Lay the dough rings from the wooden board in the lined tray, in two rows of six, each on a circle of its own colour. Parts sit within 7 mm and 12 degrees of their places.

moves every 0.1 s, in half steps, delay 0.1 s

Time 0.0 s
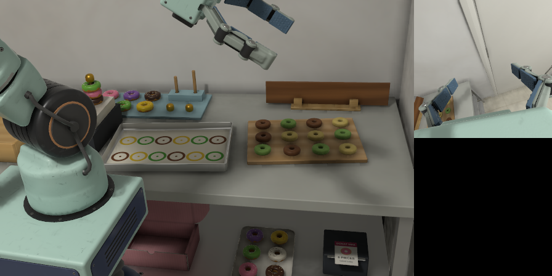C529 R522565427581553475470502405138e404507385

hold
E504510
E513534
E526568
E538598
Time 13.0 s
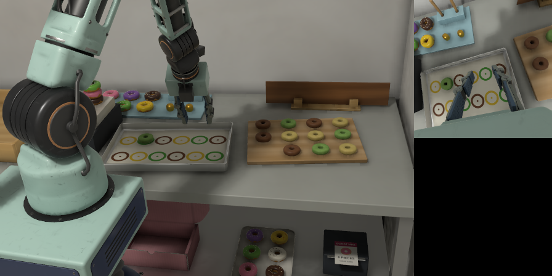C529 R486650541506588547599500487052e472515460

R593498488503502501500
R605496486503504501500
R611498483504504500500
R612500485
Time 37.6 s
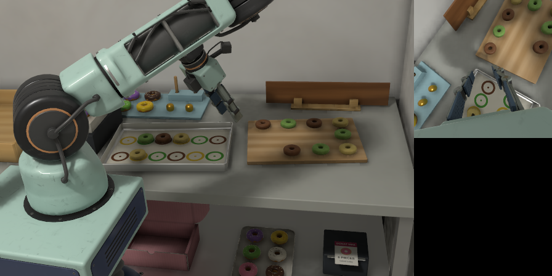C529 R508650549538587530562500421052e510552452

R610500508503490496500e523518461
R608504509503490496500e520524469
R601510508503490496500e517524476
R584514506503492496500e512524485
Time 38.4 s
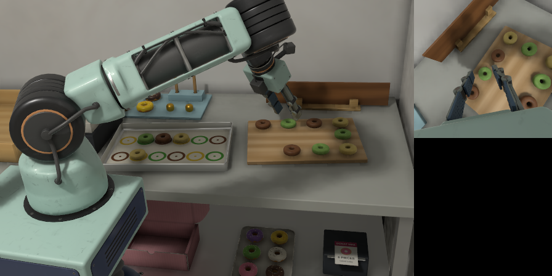C529 R541655551536586536570500428052e516562444

hold
hold
R501512502
R502524504
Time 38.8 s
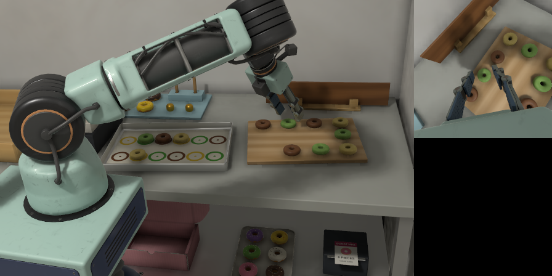C529 R542655552537586536570500428052e516562444

R502528504
R502520499
R501510497
R500504500
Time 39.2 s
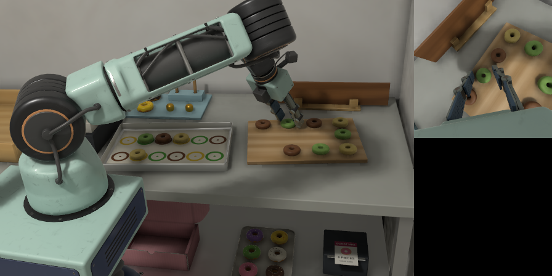C529 R542660552537586536570500428052e516564446

hold
R500500500500498500485
hold
R500500500500500500500
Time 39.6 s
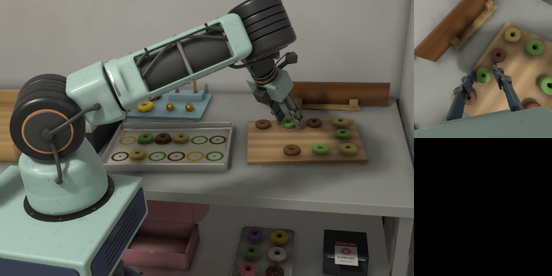C529 R542660552537586536570500429043e516565445

hold
R500500500
hold
hold
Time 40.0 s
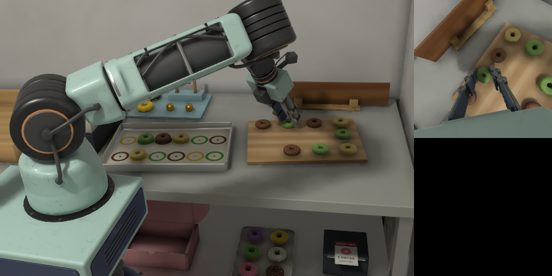C529 R542660552537586536570500429038e516564446

hold
R500488500e500496496
R496472500e499488494
R476460497e495474494
R449456493498502501500e491464496
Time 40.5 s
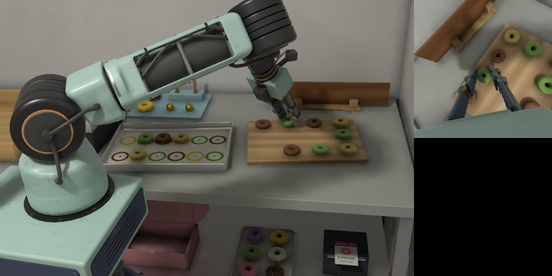C529 R541656552537586536570500429038e516562444

R418466491498504501500e488462502
R400480489498506501500e484464513
R388494488498510501500e481468524
R387498487497512504500e481478533
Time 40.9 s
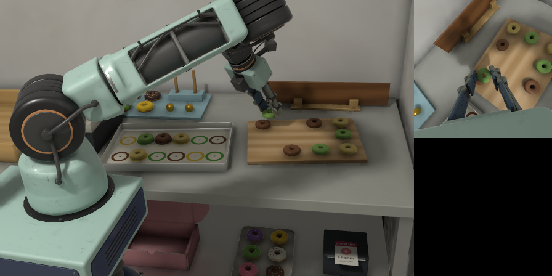C529 R523650549538586534567500426038e512554447

R387500487497512504500e479484538
R389502486497514504500e477490546
R392508487496514505500e475496551
R399514487496512505500e476502553
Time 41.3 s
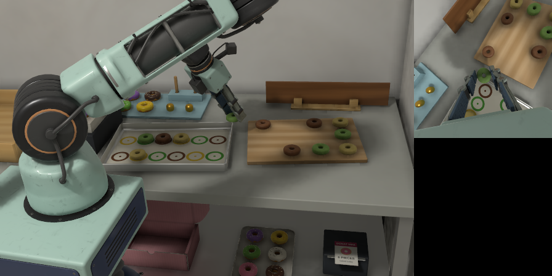C529 R499650546539587530560501420038e507551456

R420520490496508502500e479508547
R437524492498506501500e483514541
R461524493499506503500
R478520496
